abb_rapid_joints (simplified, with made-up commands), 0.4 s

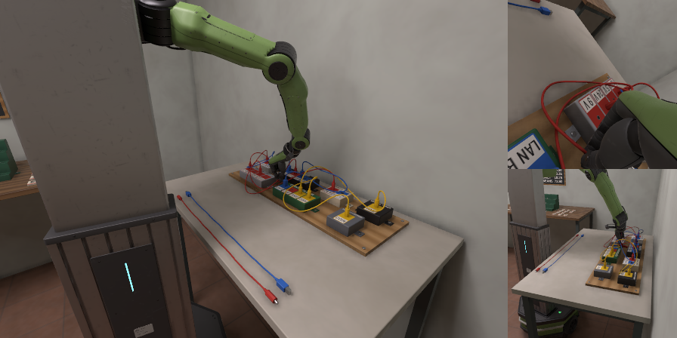R joints -57 61 65 35 30, 124 -565 858, 10 -18 -98, 87 50 0, 0, tips 15 40 125, 16 52 126, 6 45 62, -10 43 56. Torso joints 868. Base. Camera -705 -124 1258, 87 -34 -36, -37 -93 -2
MoveAbsJ [-57.1,60.8,65.1,35.0,29.6], v10, fine, tool0;
g_MoveTo 0.0;
Set_thumb [15.3,40.2,125.0];
Set_index [16.4,52.3,125.7];
Set_middle [6.1,45.3,62.5];
Set_ring [-9.9,42.9,55.8];
Set_torso [868.4];
Set_base [0.0,0.0,0.0];

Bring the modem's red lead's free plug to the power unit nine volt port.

MoveAbsJ [-58.7,63.0,65.1,37.3,31.5], v30, fine, tool0;
Set_thumb [16.1,54.5,119.9];
Set_index [18.4,38.8,120.5];
Set_middle [6.1,45.3,62.4];
Set_ring [-9.8,42.1,56.4];
Set_torso [866.4];
Set_base [0.1,0.0,0.0];
